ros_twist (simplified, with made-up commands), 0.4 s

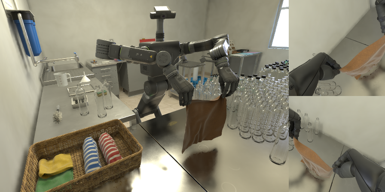R 518 -279 301, 2 24 -97, 100 -9 0, 0, tips 14 42 124, 22 51 126, 2 46 125, -13 47 121, -27 49 109. L 572 -67 297, 0 0 -100, -93 36 0, 0, tips 15 -49 123, 24 -53 127, 4 -50 125, -12 -47 122, -28 -48 109. Base. Camera 944 -806 604, -77 52 -38, 57 82 -4

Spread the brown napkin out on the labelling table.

right_twist: {linear: {x: -0.058, y: 0.013, z: -0.113}, angular: {x: 0.00, y: 0.00, z: 0.00}}
right_gripper: {position: 0.000}
right_thumb: {thumb_x: 0.000, thumb_y: 0.000, thumb_z: 0.000}
right_index: {index_x: 0.000, index_y: 0.000, index_z: 0.000}
right_middle: {middle_x: 0.000, middle_y: 0.000, middle_z: 0.000}
right_ring: {ring_x: 0.000, ring_y: 0.000, ring_z: 0.000}
right_little: {little_x: 0.000, little_y: 0.000, little_z: 0.000}
left_twist: {linear: {x: -0.060, y: 0.014, z: -0.112}, angular: {x: 0.00, y: 0.00, z: 0.00}}
left_gripper: {position: 0.000}
left_thumb: {thumb_x: 0.000, thumb_y: 0.000, thumb_z: 0.000}
left_index: {index_x: 0.000, index_y: 0.000, index_z: 0.000}
left_middle: {middle_x: 0.000, middle_y: 0.000, middle_z: 0.000}
left_ring: {ring_x: 0.000, ring_y: 0.000, ring_z: 0.000}
left_little: {little_x: 0.000, little_y: 0.000, little_z: 0.000}
cmd_vel: {linear: {x: 0.000, y: 0.000}, angular: {z: 0.000}}
